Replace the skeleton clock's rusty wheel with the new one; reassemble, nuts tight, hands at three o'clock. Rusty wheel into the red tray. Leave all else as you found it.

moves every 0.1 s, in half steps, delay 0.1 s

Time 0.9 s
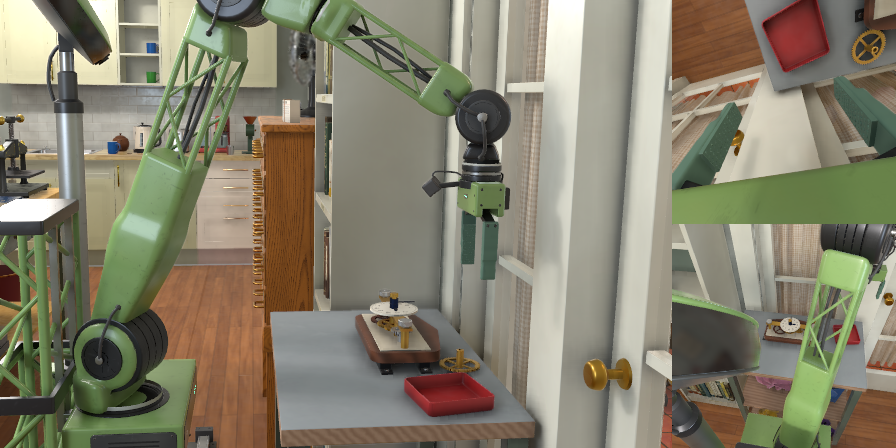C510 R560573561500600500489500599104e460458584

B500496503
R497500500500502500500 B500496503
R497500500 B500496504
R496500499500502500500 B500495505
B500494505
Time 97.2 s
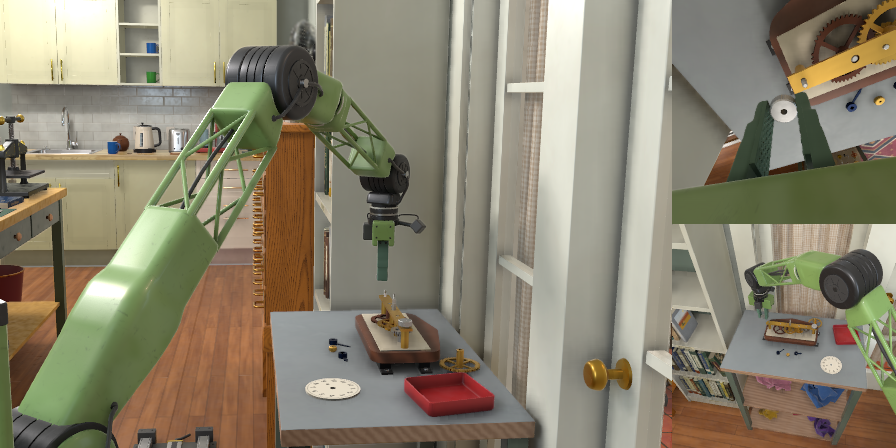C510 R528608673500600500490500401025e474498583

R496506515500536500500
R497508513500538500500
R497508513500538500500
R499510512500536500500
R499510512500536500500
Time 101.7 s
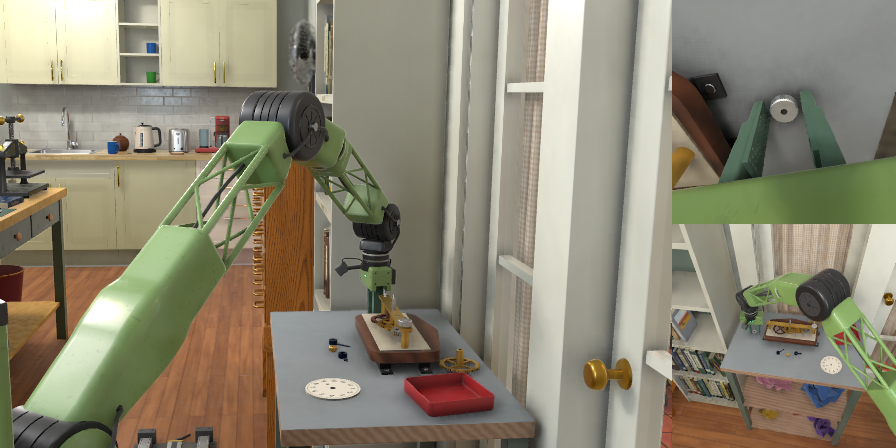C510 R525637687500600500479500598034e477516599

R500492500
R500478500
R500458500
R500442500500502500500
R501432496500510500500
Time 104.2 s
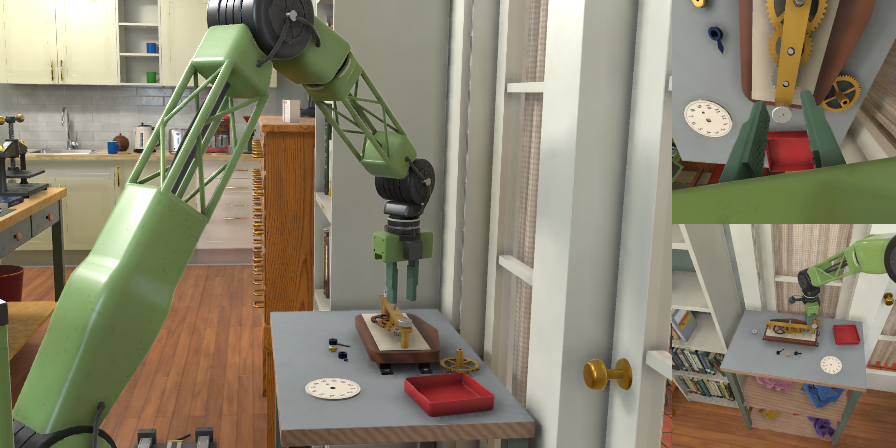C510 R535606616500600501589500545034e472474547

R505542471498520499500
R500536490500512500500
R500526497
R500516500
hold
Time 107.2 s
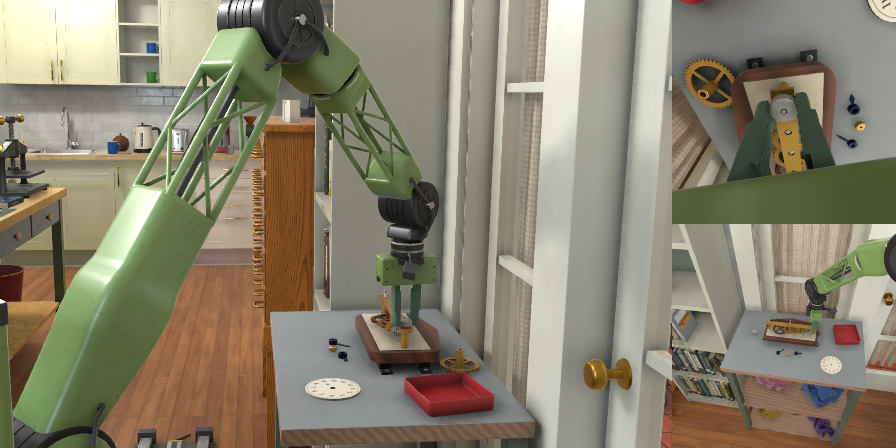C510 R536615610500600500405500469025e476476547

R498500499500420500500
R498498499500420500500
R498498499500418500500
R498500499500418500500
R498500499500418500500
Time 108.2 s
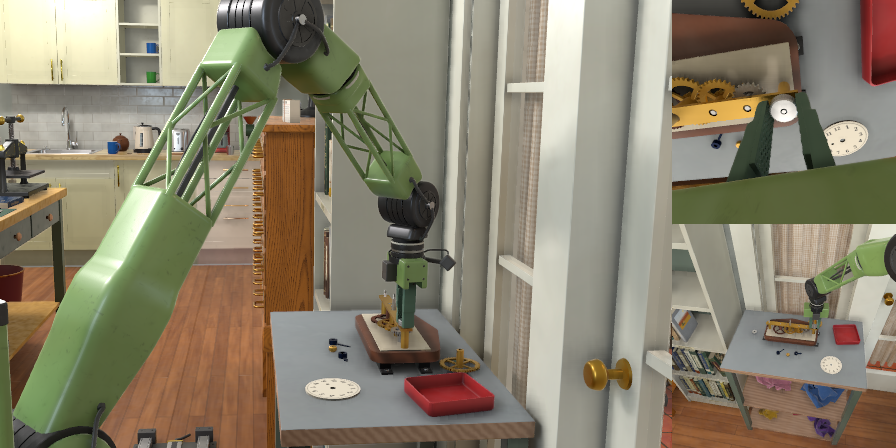C510 R536615610500600500529500404025e476476547

R498498499500446500500
hold
R498500499500496500500
hold
R500500500
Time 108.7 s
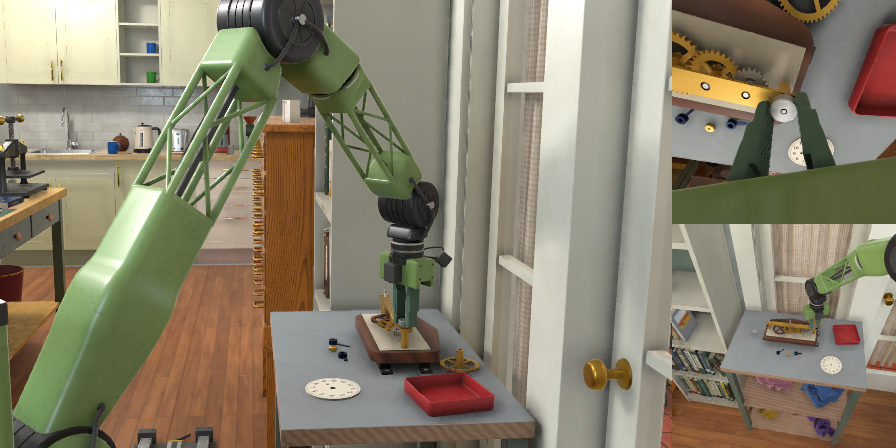C510 R536615610500600500558500418025e476476547

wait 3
R500500500500504500510
R500500500500516500507
R500498500500532500500
R500498500500552500500
R500498500500570500500
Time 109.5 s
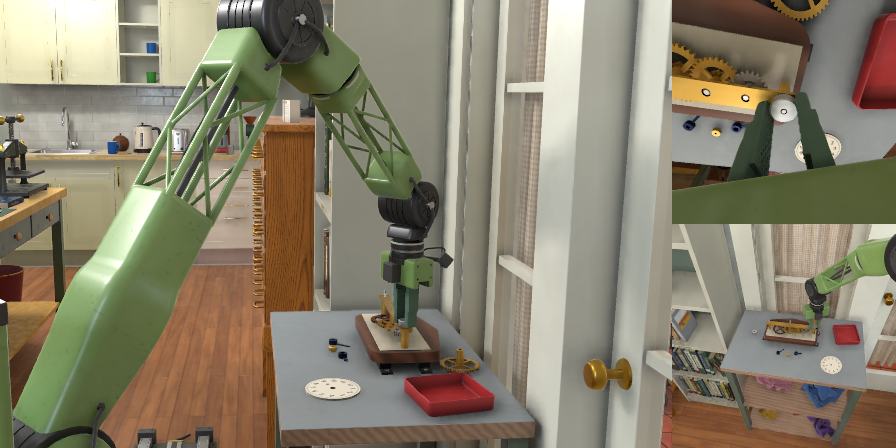C510 R536615610500600500547500412025e476476547

R500500500500578500500
R500500500500580500500
R500500500500580500500
R499500502500578500500
R499500502500578500500
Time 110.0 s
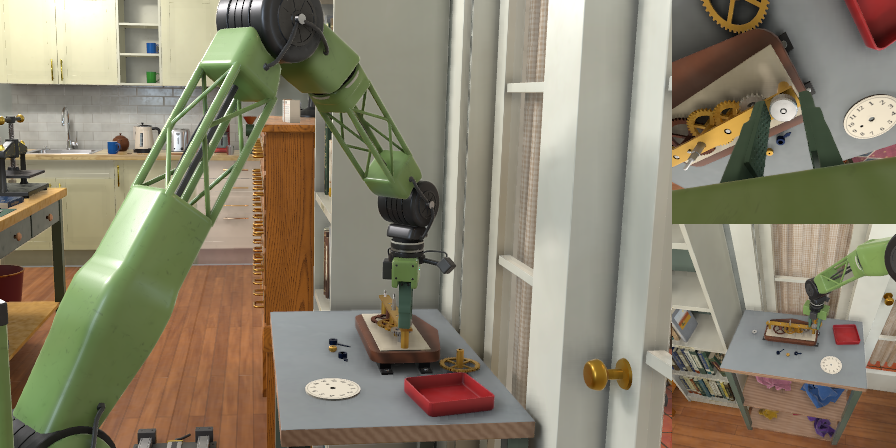C510 R536615610500600500476500403032e476476546

R500500500500580500500
R501500498500580500500
R500500500500578500500
R500500500500578500500
R500500500500578500500
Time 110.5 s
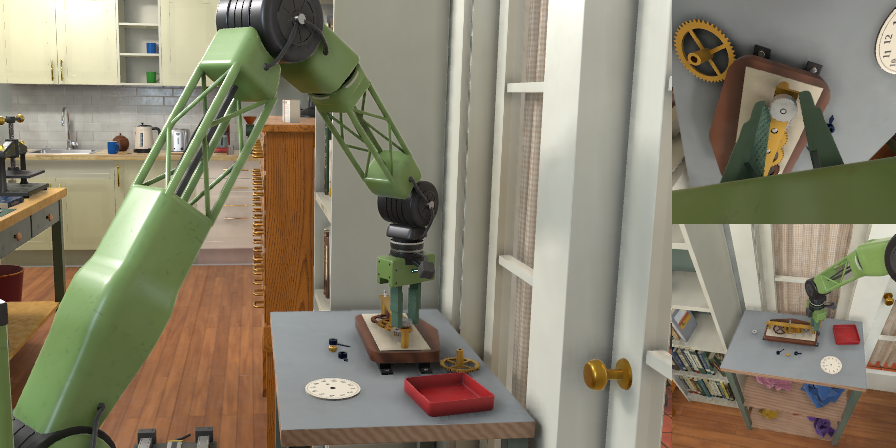C510 R536615610500600500416500446032e476476547

R500500500500580500500
R500500500500580500500
R500500500500578500500
R500500500500578500500
R500500500502578501500
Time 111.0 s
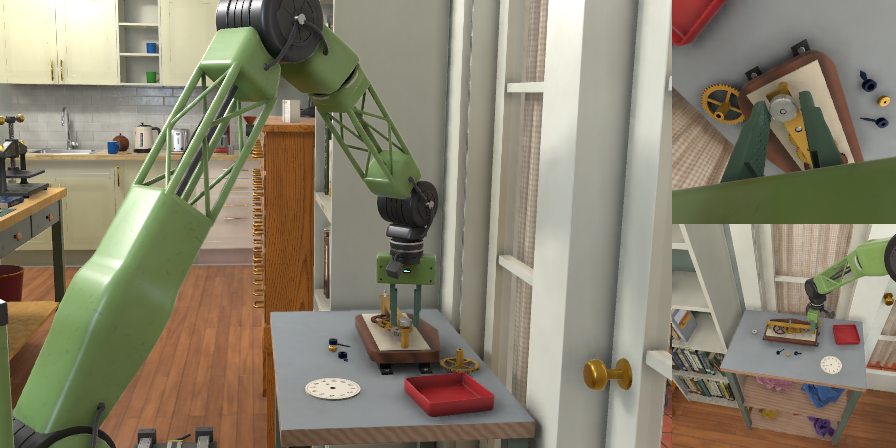C510 R536615610500600500402500519032e476476547

R500500500502580501500
R500500500500580500500
R500500500500578500500
R500500500500578500500
R500500500500580500500
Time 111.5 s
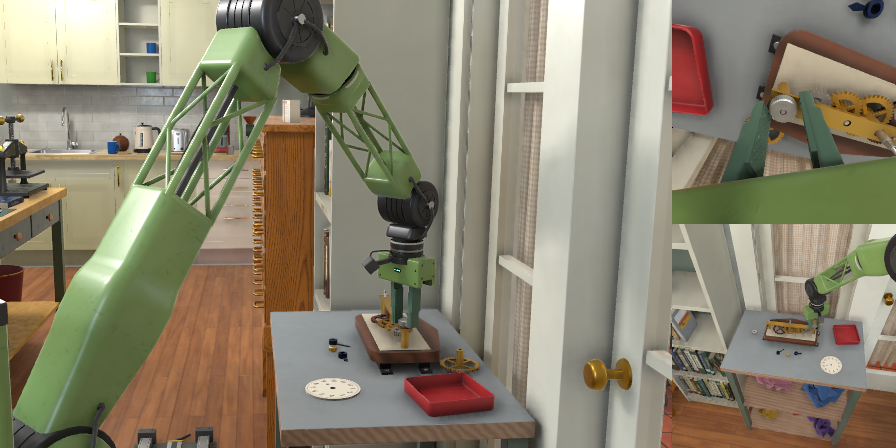C510 R536615610500600500442500581032e476476547

R500500500500580500500
R500500500500578500500
R500500500500578500500
R500500500500578500500
R500500500500578500500
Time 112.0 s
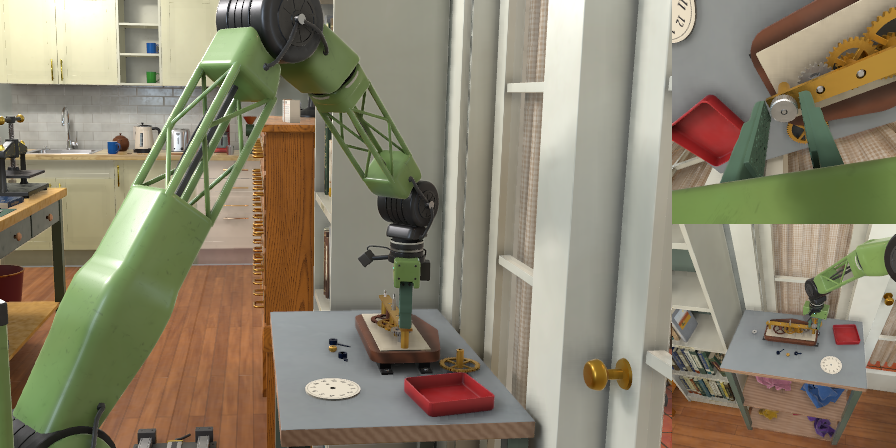C510 R536615610500600500514500599032e476476547

R500500500500580500500
R500500500500580500500
R500500500500578500500
R500500500500578500500
R500500500500580500500
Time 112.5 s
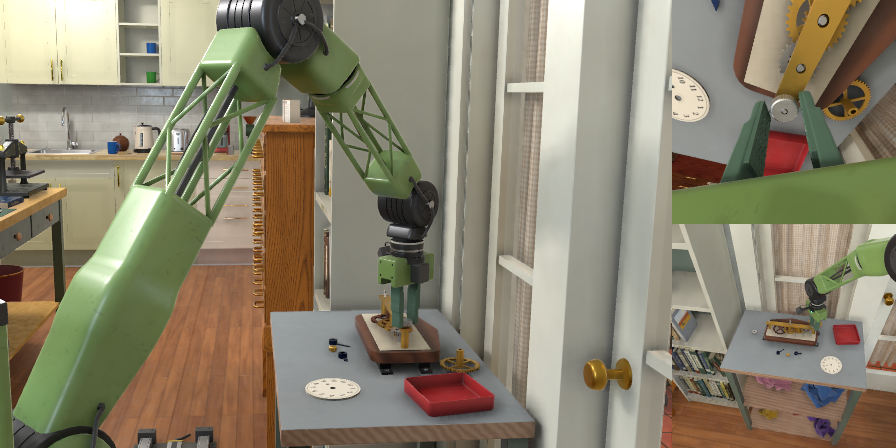C510 R536615610500600500578500562032e476476547

R500500500500580500500
R500500500500578500500
R500500500500578500500
R500500500500578500500
R500500500500580500500
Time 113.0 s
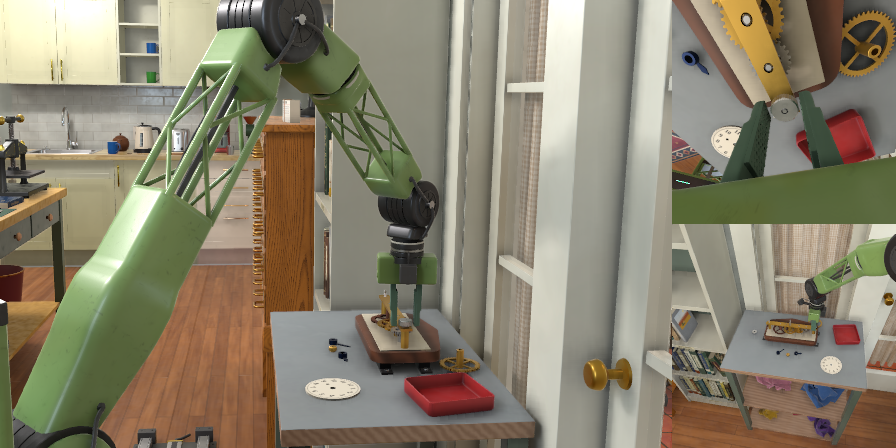C510 R536615610500600500600500491032e476476547

R500500500501560498479
R500500500501498498500
R500500500500444500500
R499500502499424502500
R499500502500420500500
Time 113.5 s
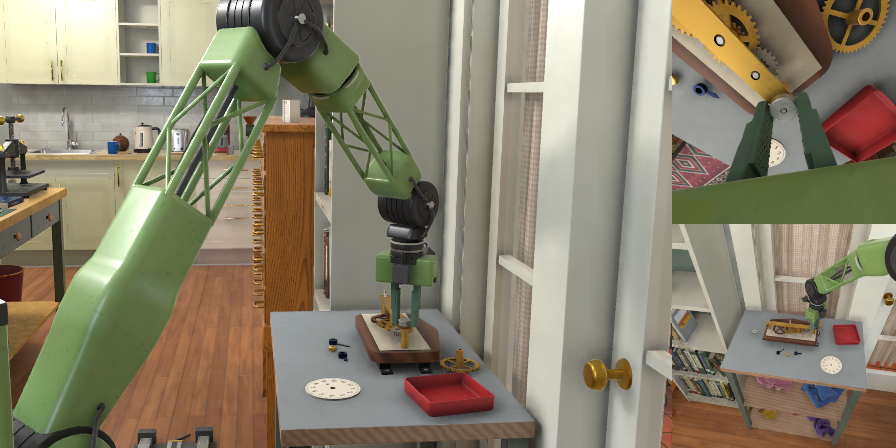C510 R536615610500600500596500471026e476475546

R499500502500420500500
R499500502500420500500
R499500502500420500500
R499500502500420500500
R497500500500420500500
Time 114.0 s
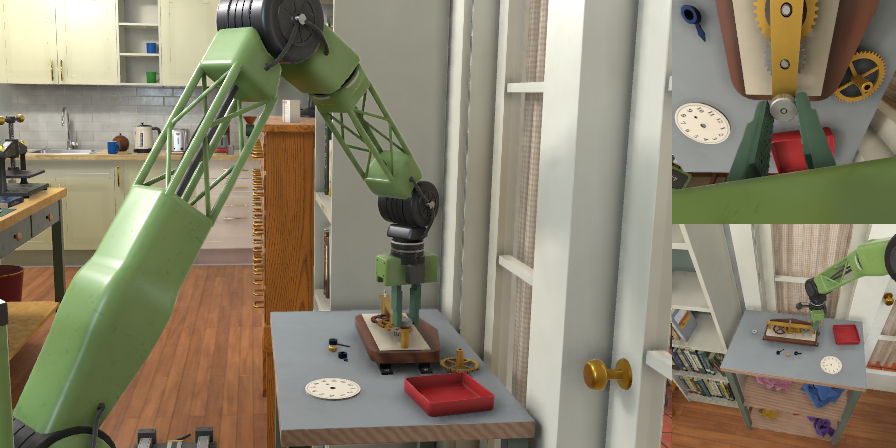C510 R536615610500600500589500545025e476476547

R497500500500420500500
R497500500500420500500
R497500500500420500500
R497500500500420500500
R497500500500420500500
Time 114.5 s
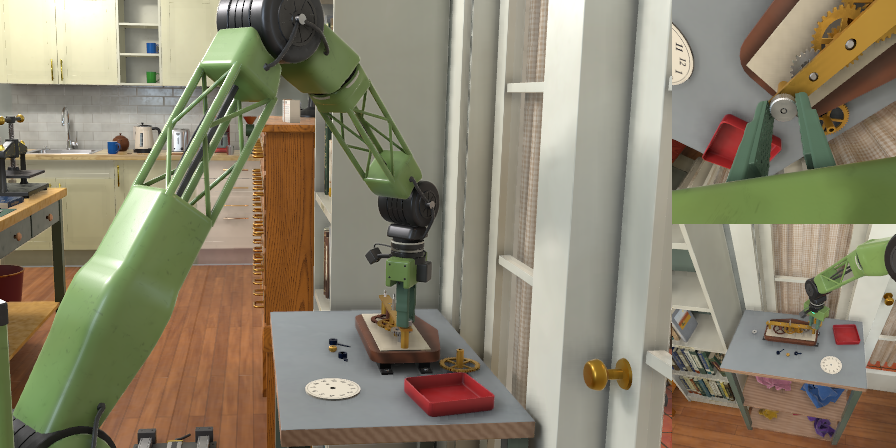C510 R536615610500600500534500594025e476476547

R497500500500420500500
R497500500500420500500
R497500500500420500500
R497500500500420500500
R497500500500420500500
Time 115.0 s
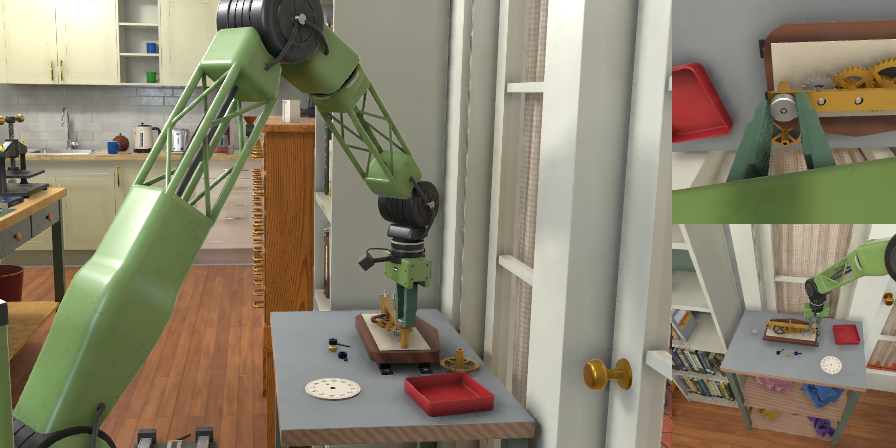C510 R536615610500600500460500592025e476476547

R497500500500420500500
R498500499500420500500
R498500499500420500500
R498500499498420499500
R498500499498422499500
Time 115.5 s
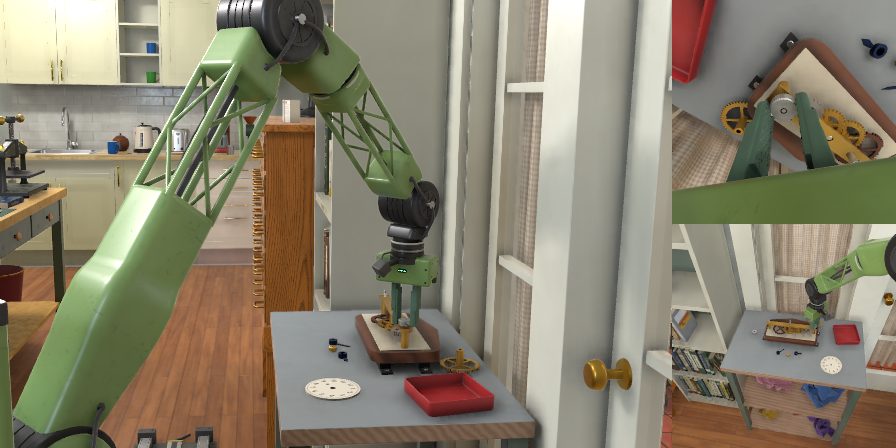C510 R536615610500600501408500539025e476476546

R498500499500422500500
R498500499500420500500
R498500499500420500500
R498500499500420500500
R498500499498420499500
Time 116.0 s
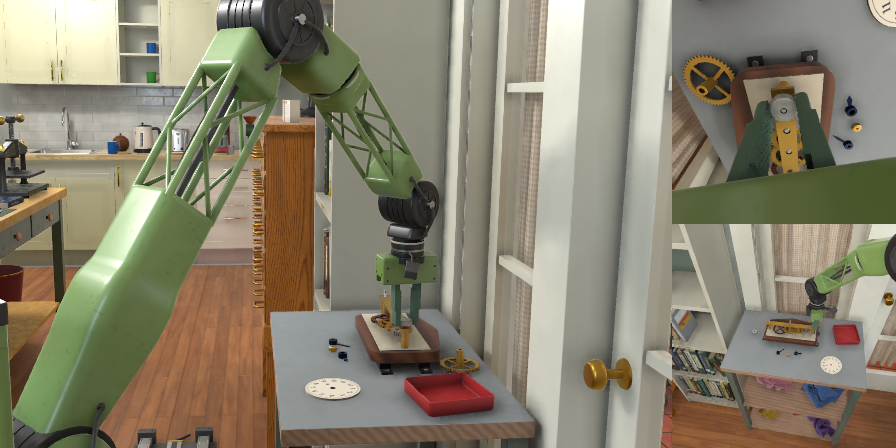C510 R536615610500600500406500466025e476476547

R498500499498420499500
R498500499500420500500
R498500499500420500500
R498500499500420500500
R500500500500420500500
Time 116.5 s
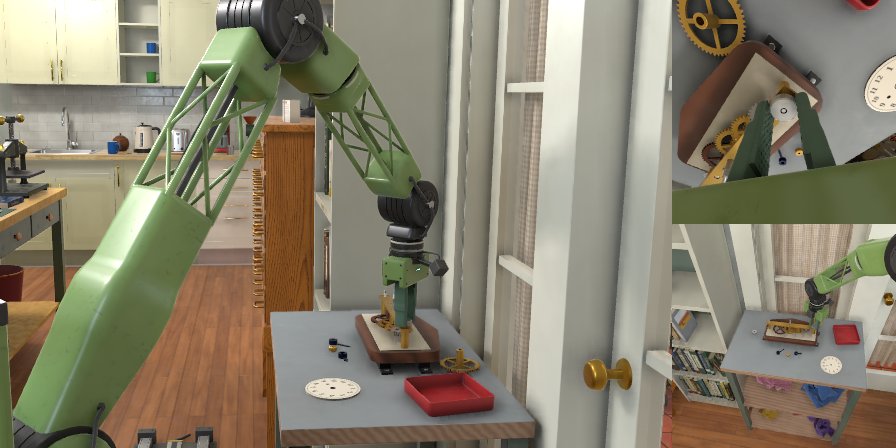C510 R536615610500600500455500411025e476476547

R500500500500420500500
R500500500500420500500
R500500500500422500500
R500500500500422500500
R500500500500432500500
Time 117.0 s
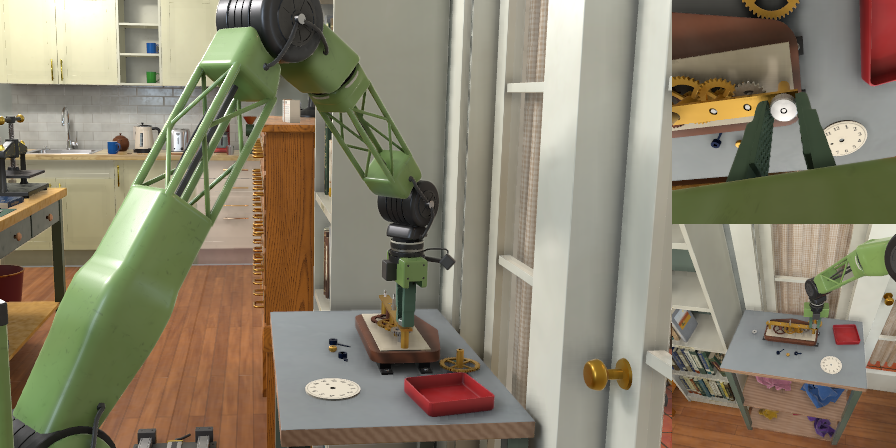C510 R536615610500600500529500404025e476475547

R500500500500462500500
R500500500500488500500
hold
hold
R500500500500516500510
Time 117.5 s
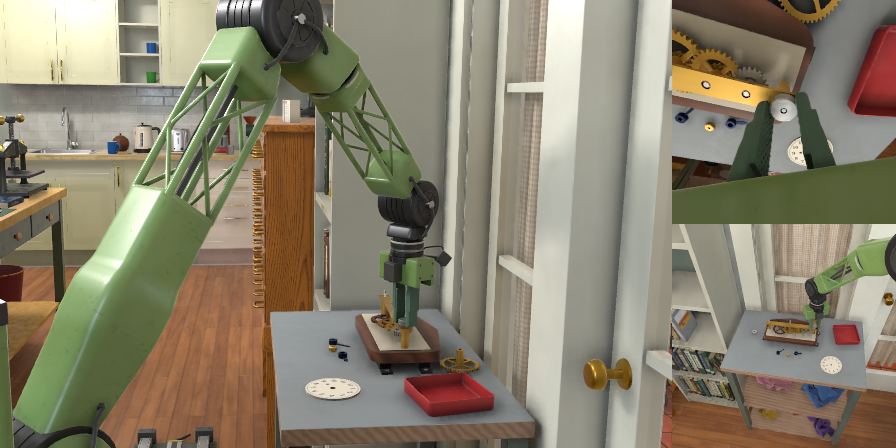C510 R536615610500600500558500419025e476475546

R500500500500534500506
R500500500500554500500
R500500500500572500500
R500500500500578500500
R500500500500578500500
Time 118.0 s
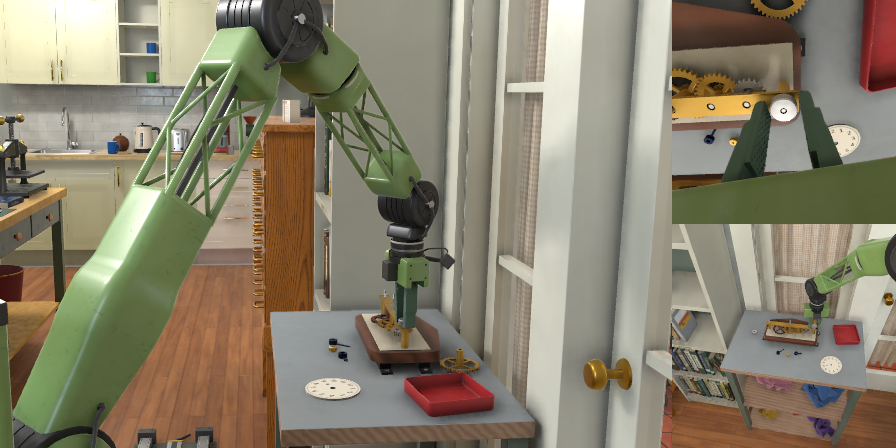C510 R536615610500600500522500403031e476475546

R500500500500580500500
R500500500500580500500
R500500500500578500500
R500500500500578500500
R500500500500580500500
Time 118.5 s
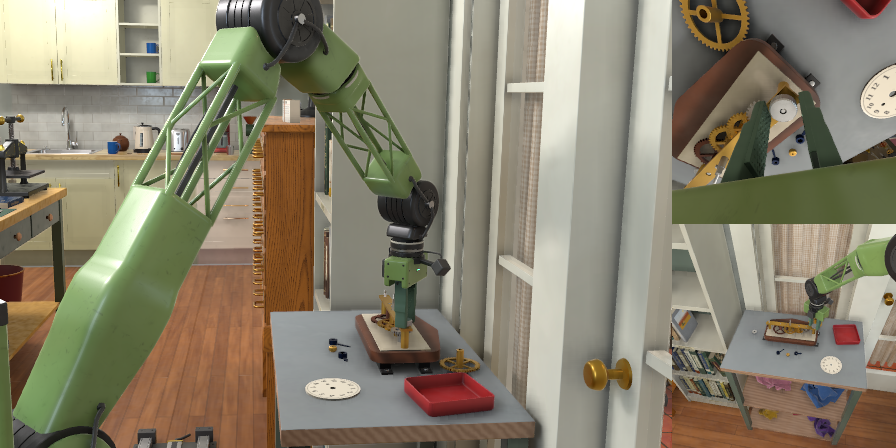C510 R536615610500600500449500414031e476475546

R500500500500580500500
R500500500500578500500
R500500500500578500500
R500500500500580500500
R500500500500580500500
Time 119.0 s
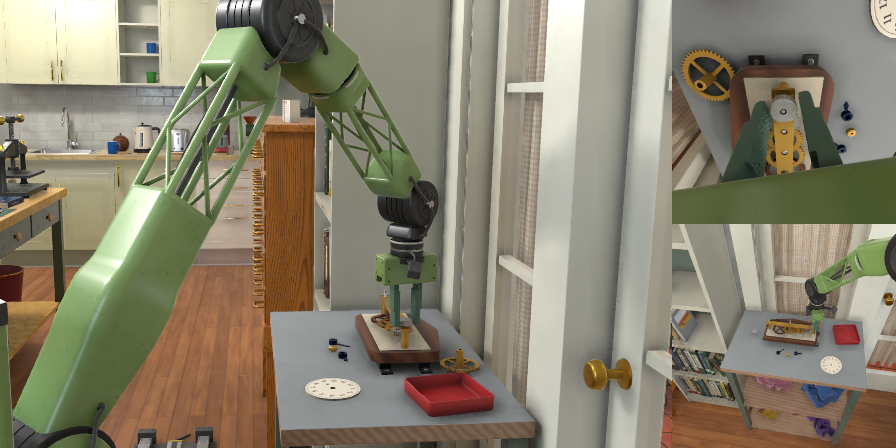C510 R536615610500600500404500473031e476475547

R500500500500578500500
R500500500500578500500
R500500500502578501500
R500500500502580501500
R500500500500580500500
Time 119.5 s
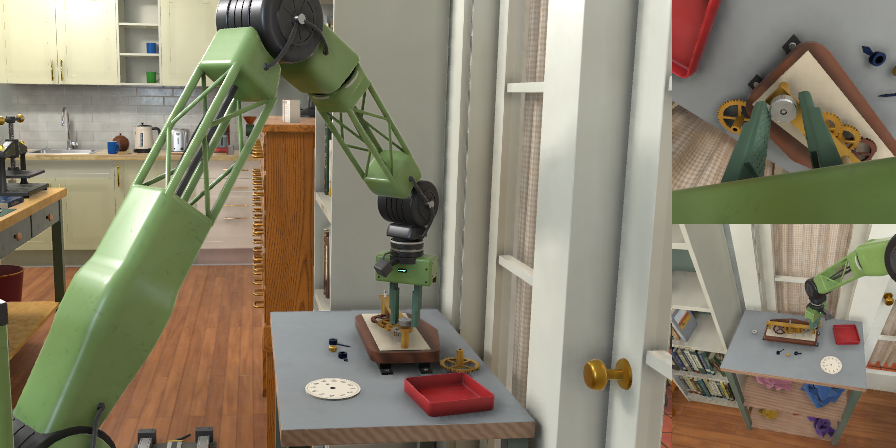C510 R536615610500600500412500547031e476475546

R499500502500578500500
R500500500500578500500
R500500500500580500500
R500500500500580500500
R500500500500578500500
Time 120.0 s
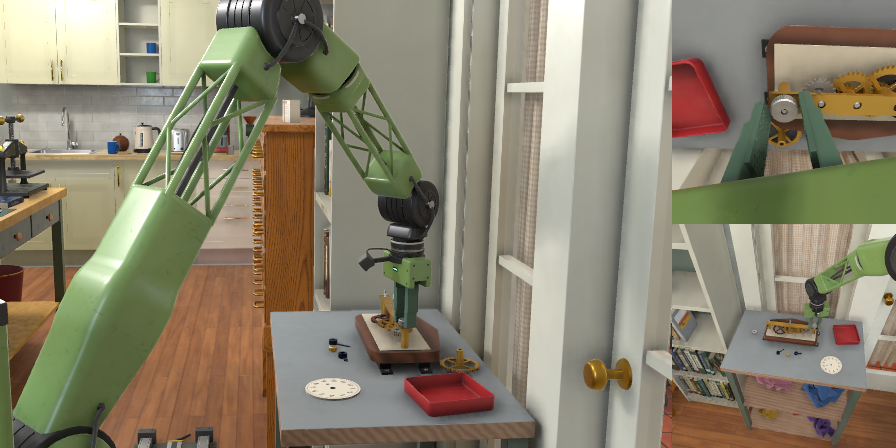C510 R536615610500600500469500595031e476475546

R500500500500578500500
R500500500500580500500
R500500500500580500500
R500500500500578500500
R500500500500578500500
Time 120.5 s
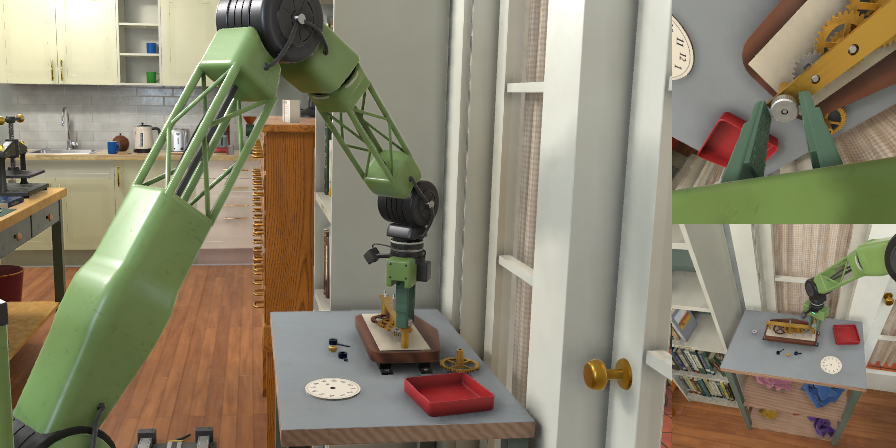C510 R536615610500600500543500590031e476475547

R500500500500578500500
R500500500500580500500
R500500500500580500500
R500500500500578500500
R500500500500578500500
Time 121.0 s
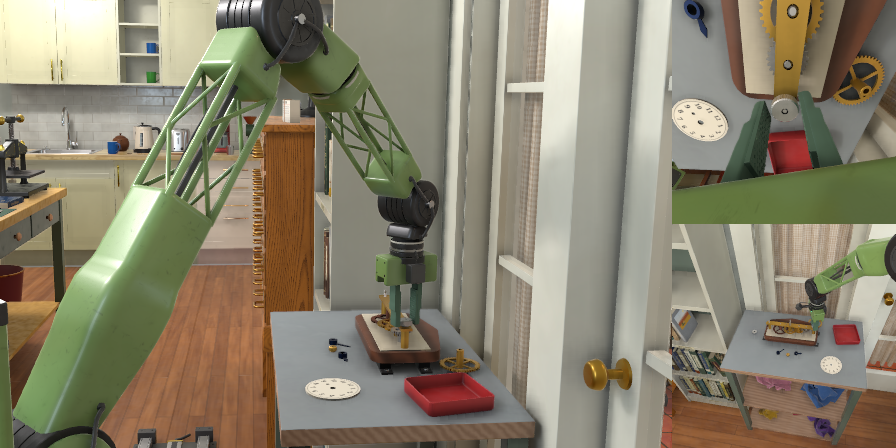C510 R536615610500600500593500536031e476476547

R500500500500580500500
R500500500500580500500
R500500500500578500500
R500500500500558500480
R500500500500498500500
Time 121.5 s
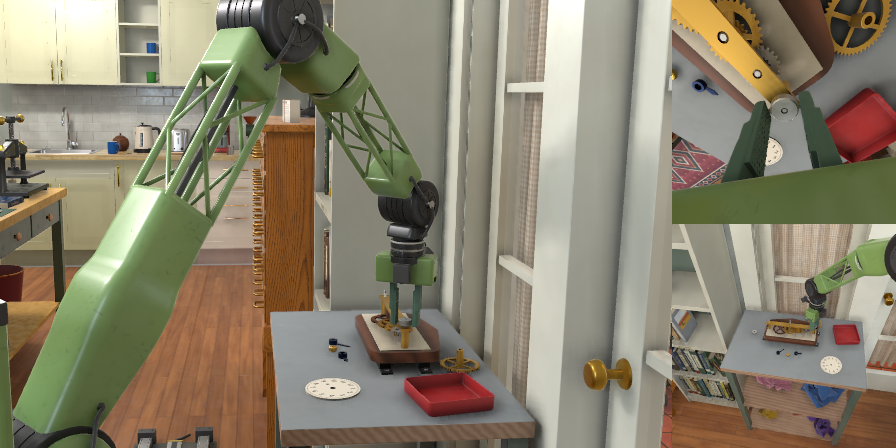C510 R536615610500600500592500461031e476476547

R500500500500444500500
R499500502500424500500
R499500502500420500500
R499500502500420500500
R499500502500420500500
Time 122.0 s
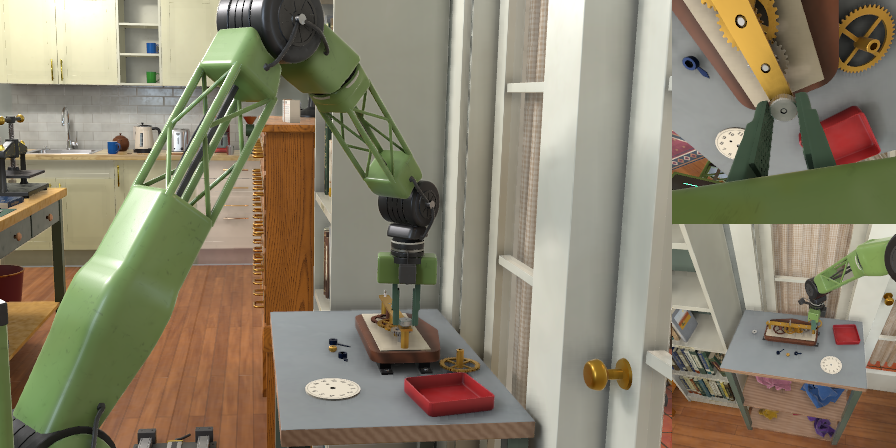C510 R536615610500600500600500501025e476476547

R499500502500420500500
R499500502500422500500
R499500502500422500500
R497500500500420500500
R497500500500420500500
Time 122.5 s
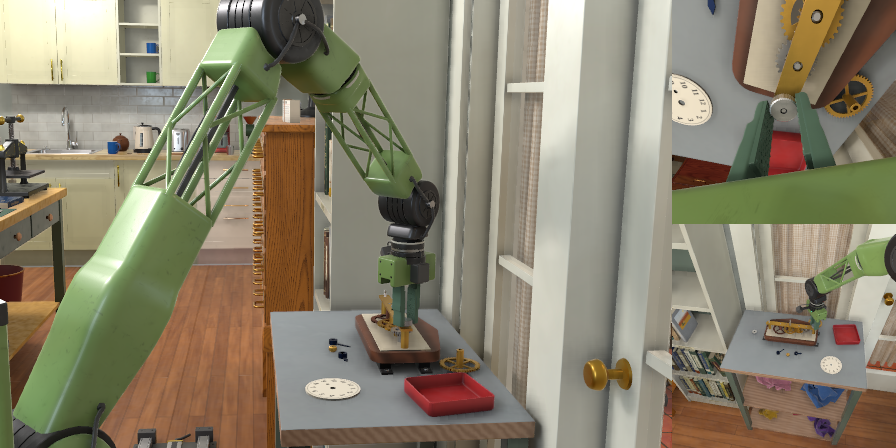C510 R536615610500600500572500569025e476476547

R497500500500420500500
R497500500500420500500
R497500500500420500500
R497500500500420500500
R497500500500420500500
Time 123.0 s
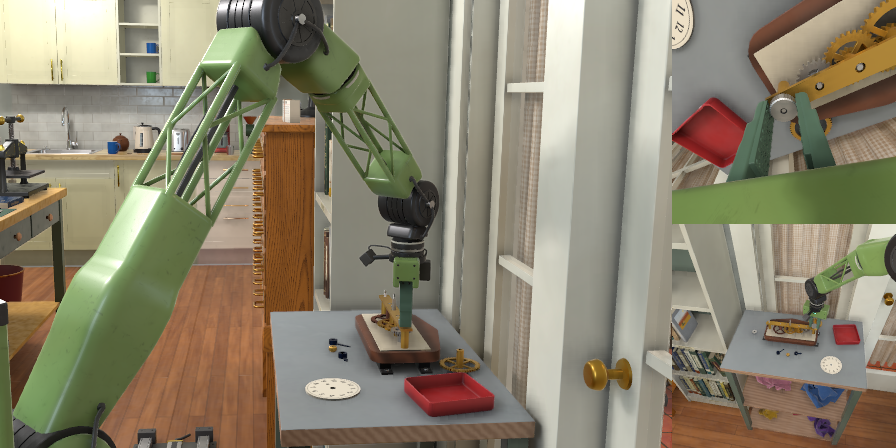C510 R536615610500600500505500600025e476476547

R497500500500420500500
R497500500500422500500
R497500500500422500500
R498500499499420502500
R498500499499420502500
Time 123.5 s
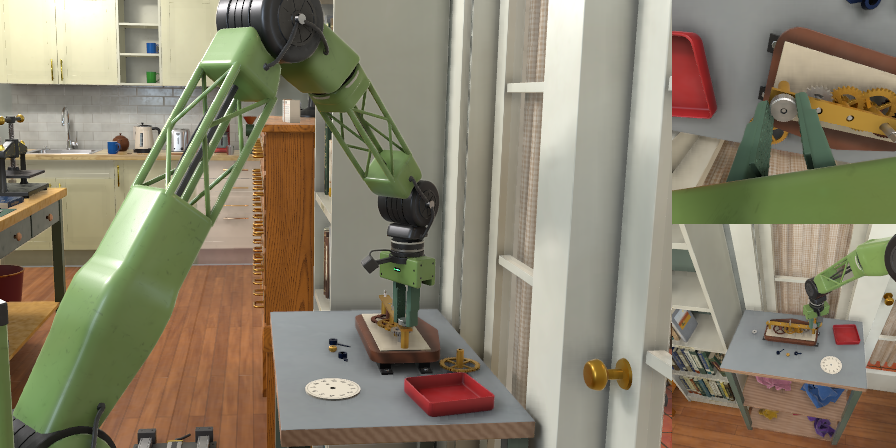C510 R536615610500600500435500576025e476475547

R498500499500420500500
R498500499500420500500
R498500499500422500500
R498500499500422500500
R498500499500422500500
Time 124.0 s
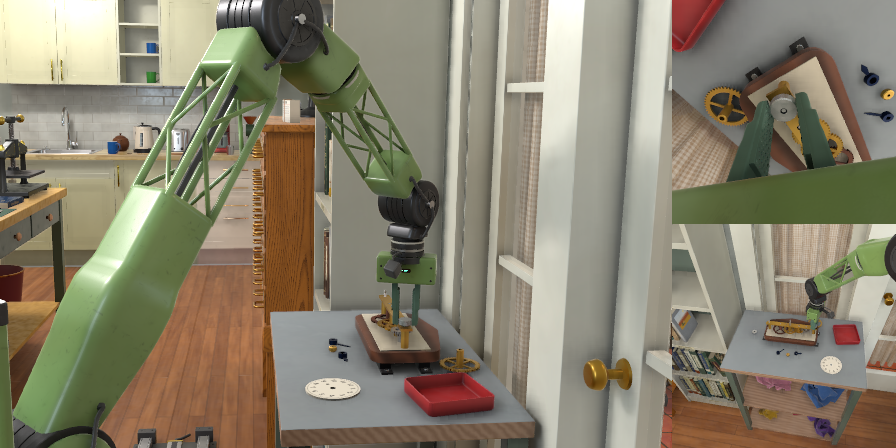C510 R536615610500600500401500510025e476475546

R498500499500422500500
R498500499498420499500
R498500499498420499500
R498500499500422500500
R498500499500422500500
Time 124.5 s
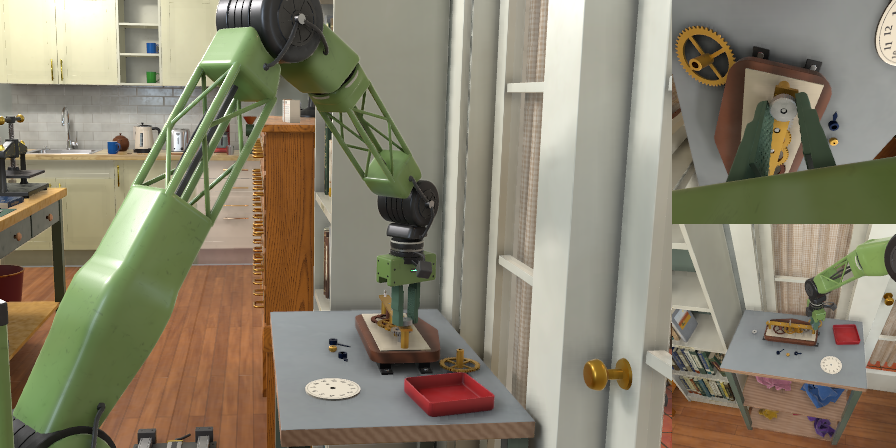C510 R536615610500600500421500439025e476475547

R498500499500420500500
R500500500500420500500
R500500500500422500500
R500500500500422500500
R500500500500422500500
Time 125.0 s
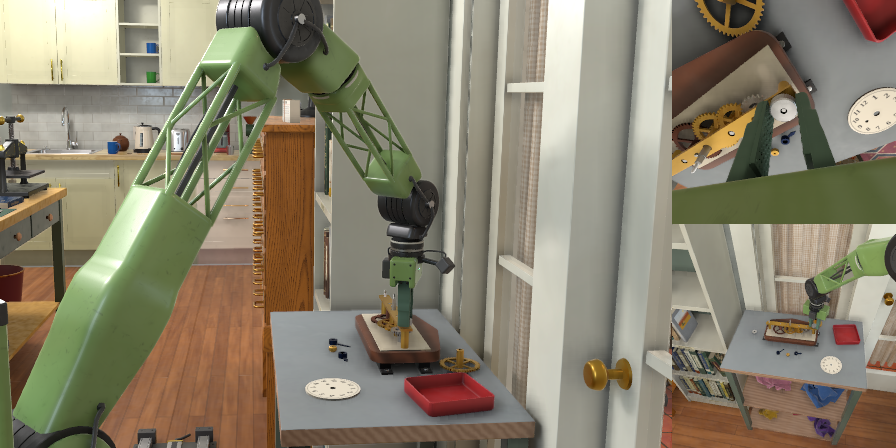C510 R536615610500600500484500401025e476475546

R500500500500422500500
R500500500500422500500
R500500500500432500500
R500500500500462500500
R500500500500488500500
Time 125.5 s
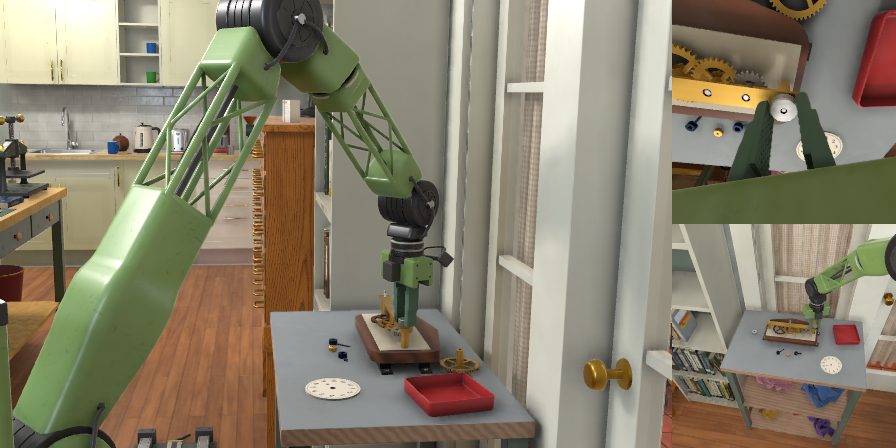C510 R536615610500600500553500415025e476475546

hold
hold
R500500500500516500510
R500500500500534500506
R500500500500554500500
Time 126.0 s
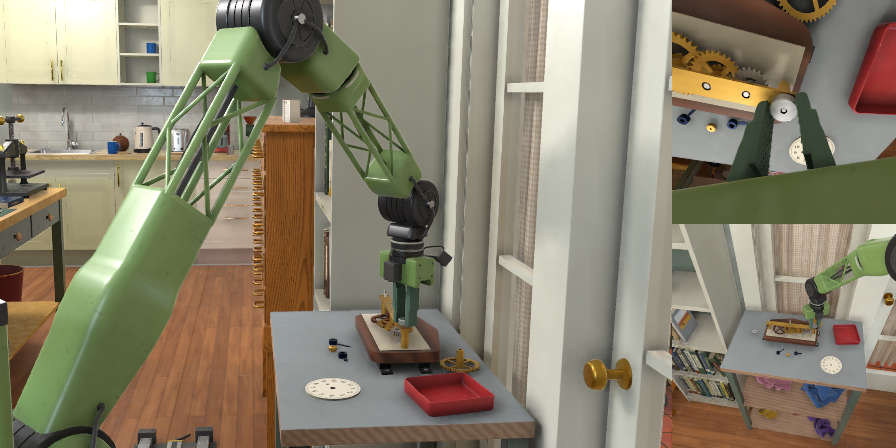C510 R536615610500600500554500416026e476475546

R500500500500570500500
R500500500500578500500
R500500500500580500500
R500500500500580500500
R500500500500578500500
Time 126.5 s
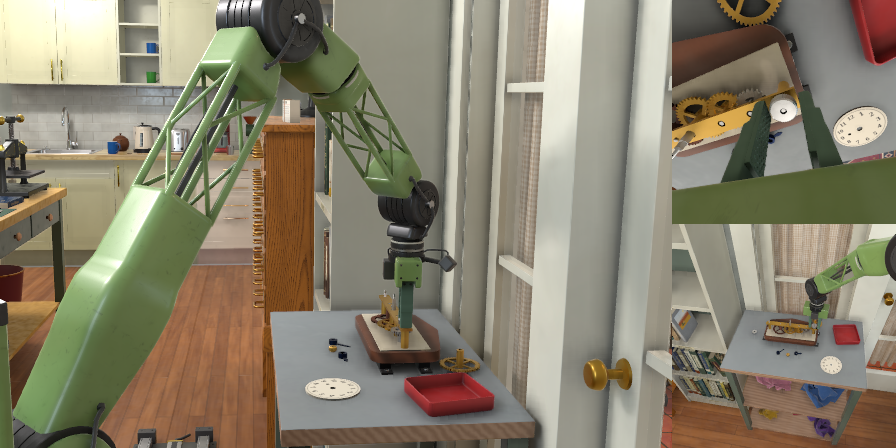C510 R536615610500600500492500400031e476475546

R500500500500578500500
R500500500500580500500
R500500500500580500500
R500500500500578500500
R500500500500578500500
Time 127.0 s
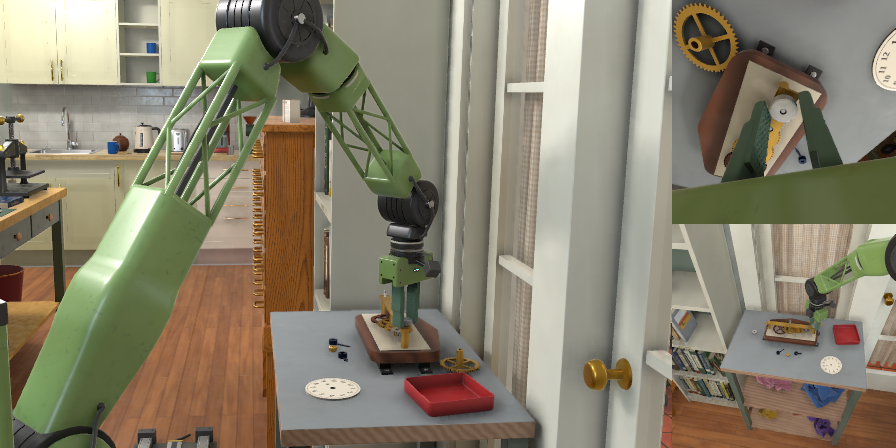C510 R536615610500600500425500434031e476475546

R500500500500578500500
R500500500500580500500
R500500500500580500500
R500500500500578500500
R500500500500578500500
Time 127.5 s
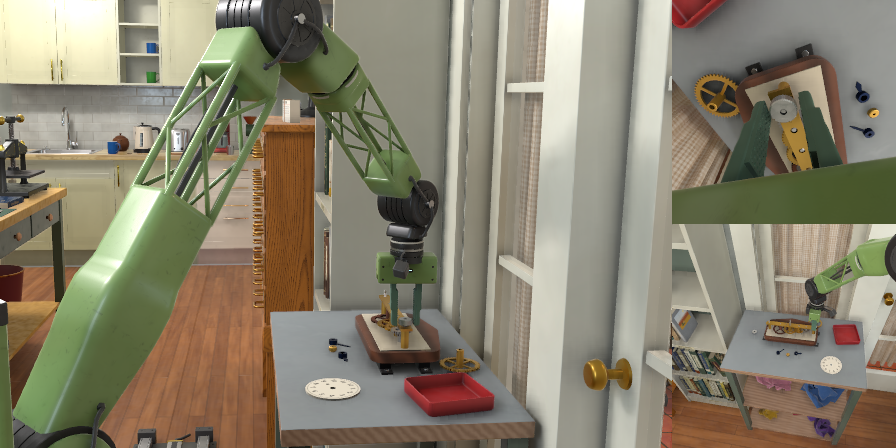C510 R536615610500600500400500504031e476475546

R500500500500580500500
R500500500502580501500
R500500500502578501500
R500500500500578500500
R499500502500578500500
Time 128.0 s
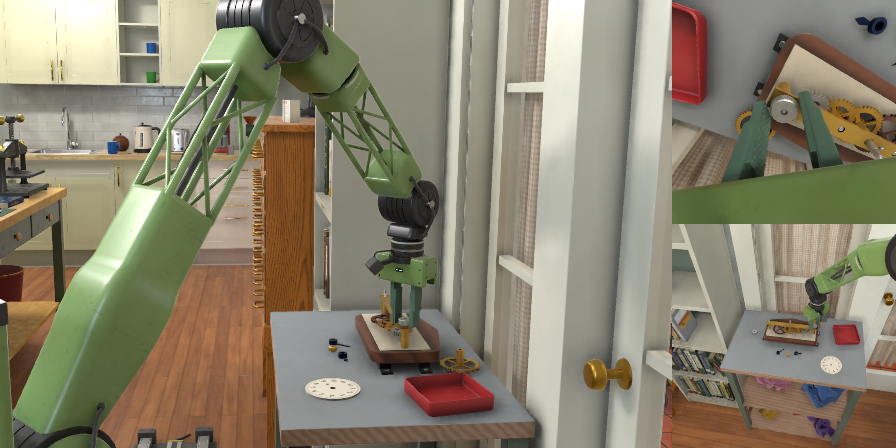C510 R536615610500600500430500572031e476475546

R500500500500580500500
R500500500500580500500
R500500500500578500500
R500500500500578500500
R500500500500580500500
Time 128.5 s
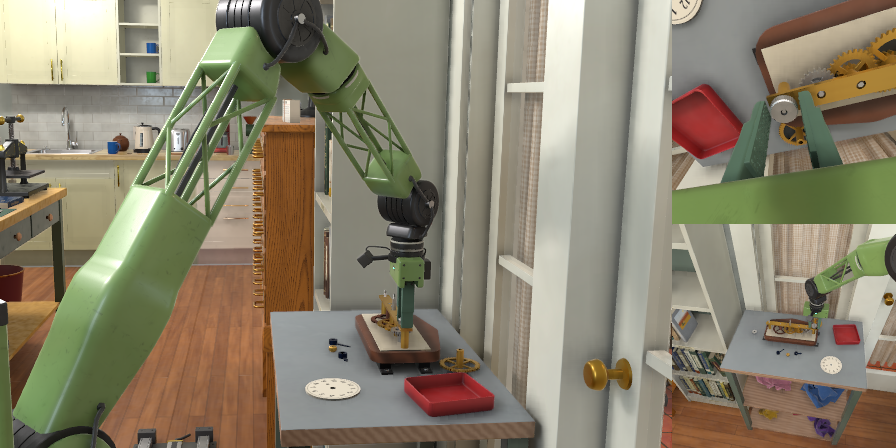C510 R536615610500600500499500600031e476475546

R500500500500580500500
R500500500500578500500
R500500500500578500500
R500500500500578500500
R500500500500580500500
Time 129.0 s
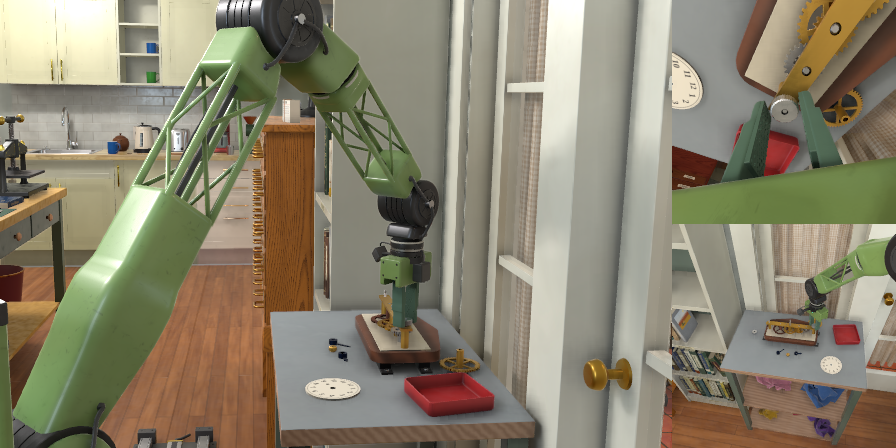C510 R536615610500600500568500573031e476475547

R500500500500580500500
R500500500500578500500
R500500500500578500500
R500500500500580500500
R500500500500580500500
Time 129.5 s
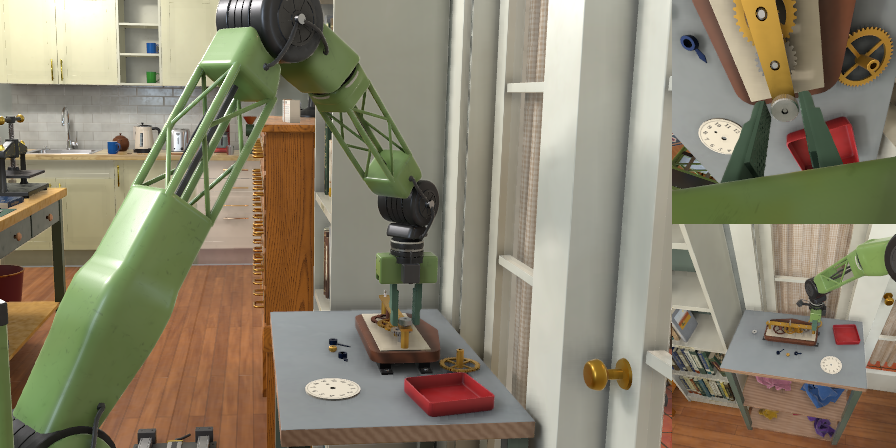C510 R536615610500600500600500506031e476476547

R500500500500578500500
R500500500500558500480
R500500500500498500500
R500500500500444500500
R499500502500424500500
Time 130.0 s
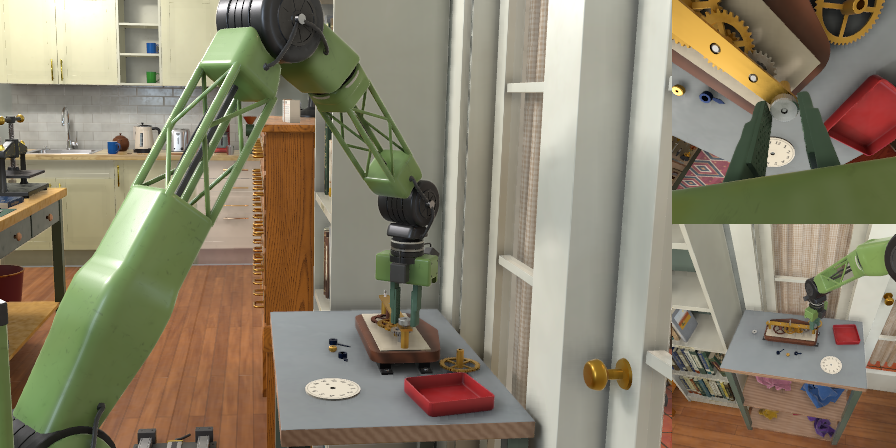C510 R536615610500600500591500459026e476476546

R499498502500420500500
R499498502500420500500
R499498502500420500500
R499498502500420500500
R499498502500422500500
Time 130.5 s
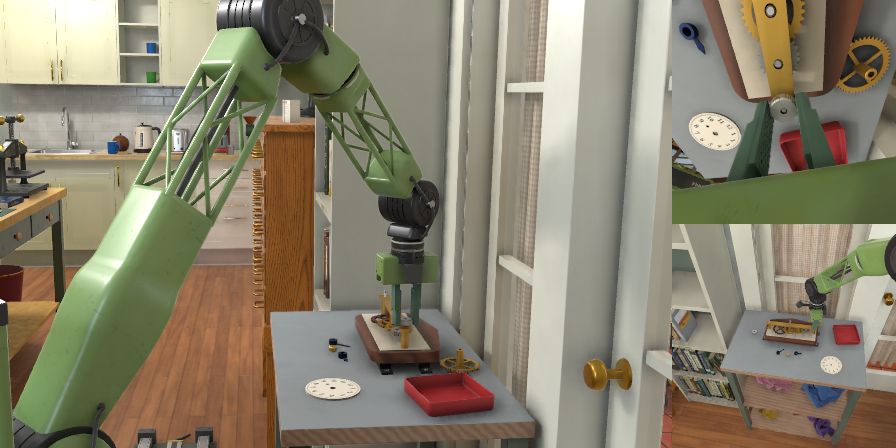C510 R536615610500600500595500531025e476476547

R499498502500422500500
R497498500500420500500
R497498500500420500500
R497498500500420500500
R497498500500420500500
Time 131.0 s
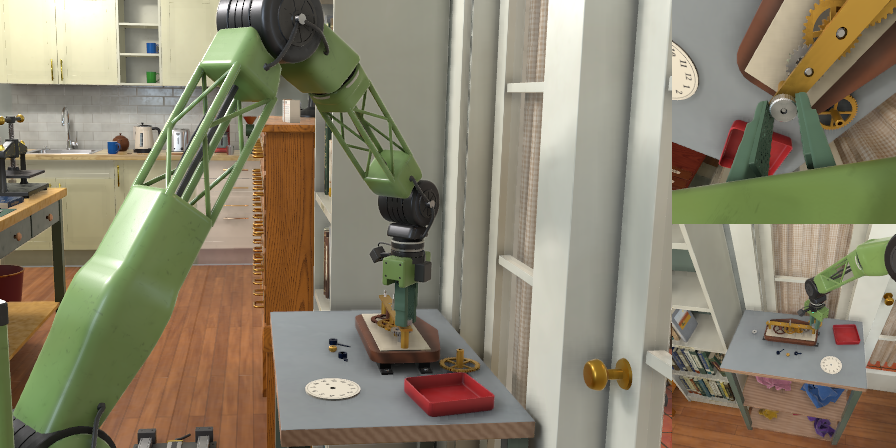C510 R536615610500600500548500588025e476476547

R497498500500420500500
R497498500500420500500
R497498500500420500500
R497498500500420500500
R497498500500420500500
